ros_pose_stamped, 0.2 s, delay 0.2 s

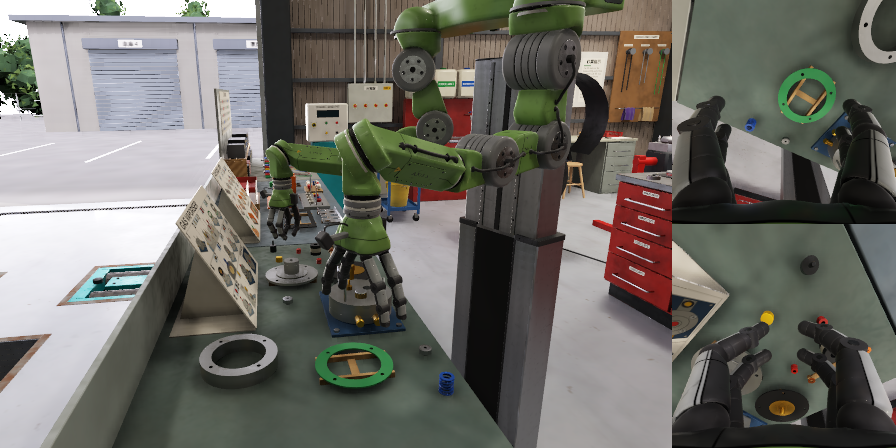R 370 -470 88, 0 1 -100, -87 -49 0, 31, tips 18 -24 147, 18 24 147, -18 24 146, -18 -24 146. L 537 238 185, 0 -1 -100, 15 -99 1, 126, tips 18 74 147, 18 -74 147, -18 -74 147, -18 74 147. Base. Camera 923 827 519, -48 -83 -28, -87 50 -1
right_pose: {position: {x: 0.3703, y: -0.4697, z: 0.0884}, orientation: {x: -0.862, y: 0.507, z: 0.004, w: 0.005}}
right_gripper: {position: 0.0312}
right_thumb: {thumb_x: 0.0185, thumb_y: -0.0236, thumb_z: 0.1466}
right_index: {index_x: 0.0184, index_y: 0.0236, index_z: 0.1467}
right_middle: {middle_x: -0.0184, middle_y: 0.0235, middle_z: 0.1464}
right_ring: {ring_x: -0.0184, ring_y: -0.0237, ring_z: 0.1463}
left_pose: {position: {x: 0.5372, y: 0.2382, z: 0.1846}, orientation: {x: 0.997, y: 0.073, z: -0.001, w: 0.003}}
left_gripper: {position: 0.1261}
left_thumb: {thumb_x: 0.0184, thumb_y: 0.0740, thumb_z: 0.1466}
left_index: {index_x: 0.0184, index_y: -0.0741, index_z: 0.1465}
left_middle: {middle_x: -0.0184, middle_y: -0.0741, middle_z: 0.1465}
left_ring: {ring_x: -0.0184, ring_y: 0.0741, ring_z: 0.1465}
base: {forward: 0.0000, left: 0.0000, turn_left: 0.000}

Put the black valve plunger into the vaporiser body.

right_pose: {position: {x: 0.3638, y: -0.5438, z: 0.0670}, orientation: {x: -0.942, y: 0.336, z: 0.003, w: -0.001}}
right_thumb: {thumb_x: 0.0185, thumb_y: -0.0238, thumb_z: 0.1461}
right_index: {index_x: 0.0184, index_y: 0.0240, index_z: 0.1464}
right_middle: {middle_x: -0.0184, middle_y: 0.0242, middle_z: 0.1466}
right_ring: {ring_x: -0.0184, ring_y: -0.0240, ring_z: 0.1464}
left_pose: {position: {x: 0.5376, y: 0.2373, z: 0.1846}, orientation: {x: 0.997, y: 0.073, z: -0.001, w: 0.003}}
